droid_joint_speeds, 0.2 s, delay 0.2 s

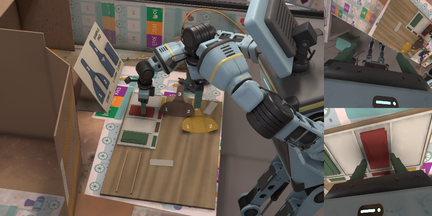R joints 85 55 -93 66 87 -66 27, 518 -475 813, 1 0 -100, -25 -97 0, 65. L joints 146 17 -93 77 -54 106 -116, 433 69 1325, 0 0 -100, 0 -100 0, 110. Torso joints 482. Base. Camera 735 1190 2251, -14 -75 -65, -99 16 3

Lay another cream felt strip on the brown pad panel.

[-0.08, 0.64, 0.00, 0.97, -0.17, 0.05, -0.36, 0.41, 0.00, 0.00, 0.00, -0.01, 0.00, 0.00, -0.01, 0.00, 0.000, 0.000, 0.000, 0.00]
